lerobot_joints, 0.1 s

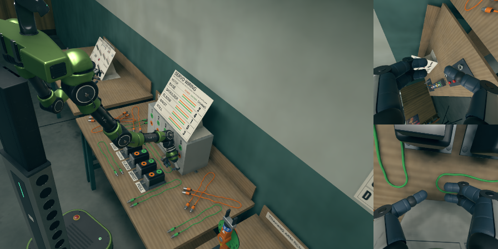R joints 13 22 50 -42 -74 -82, 549 -405 41, 0 0 -100, 15 99 0, 29, tips 0 -24 129, 12 22 131, -12 22 131. L joints 17 14 104 -1 -97 -2, 661 403 335, 83 25 -49, -48 -10 -87, 30, tips 0 24 130, 12 -22 130, -12 -22 130. Torso joints 816. Base. Camera -526 -1141 1359, 69 42 -59, 59 -80 11
{"right_j1.pos": 13.5, "right_j2.pos": 22.1, "right_j3.pos": 50.3, "right_j4.pos": -41.7, "right_j5.pos": -73.7, "right_j6.pos": -82.0, "right_grip.pos": 23, "right_thumb_x.pos": 0.0, "right_thumb_y.pos": -23.8, "right_thumb_z.pos": 129.4, "right_index_x.pos": 11.5, "right_index_y.pos": 22.5, "right_index_z.pos": 130.7, "right_middle_x.pos": -11.5, "right_middle_y.pos": 22.5, "right_middle_z.pos": 130.7, "left_j1.pos": 17.3, "left_j2.pos": 13.7, "left_j3.pos": 104.0, "left_j4.pos": -1.3, "left_j5.pos": -97.1, "left_j6.pos": -2.3, "left_grip.pos": 23, "left_thumb_x.pos": 0.0, "left_thumb_y.pos": 24.2, "left_thumb_z.pos": 129.7, "left_index_x.pos": 11.5, "left_index_y.pos": -22.5, "left_index_z.pos": 130.5, "left_middle_x.pos": -11.5, "left_middle_y.pos": -22.5, "left_middle_z.pos": 130.5, "t1.pos": 816.1, "forward.pos": 0.0, "left.pos": 0.0, "turn_left.pos": 0.0}

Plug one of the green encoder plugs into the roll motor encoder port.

{"right_j1.pos": 12.9, "right_j2.pos": 25.3, "right_j3.pos": 41.7, "right_j4.pos": -42.9, "right_j5.pos": -70.0, "right_j6.pos": -77.7, "right_grip.pos": 23, "right_thumb_x.pos": 0.0, "right_thumb_y.pos": -24.0, "right_thumb_z.pos": 129.5, "right_index_x.pos": 11.5, "right_index_y.pos": 22.7, "right_index_z.pos": 130.8, "right_middle_x.pos": -11.5, "right_middle_y.pos": 22.7, "right_middle_z.pos": 130.8, "left_j1.pos": 17.3, "left_j2.pos": 13.7, "left_j3.pos": 104.0, "left_j4.pos": -1.3, "left_j5.pos": -97.1, "left_j6.pos": -2.3, "left_grip.pos": 23, "left_thumb_x.pos": 0.0, "left_thumb_y.pos": 24.2, "left_thumb_z.pos": 128.9, "left_index_x.pos": 11.5, "left_index_y.pos": -22.6, "left_index_z.pos": 130.3, "left_middle_x.pos": -11.5, "left_middle_y.pos": -22.6, "left_middle_z.pos": 130.3, "t1.pos": 816.1, "forward.pos": 0.0, "left.pos": 0.0, "turn_left.pos": 0.0}
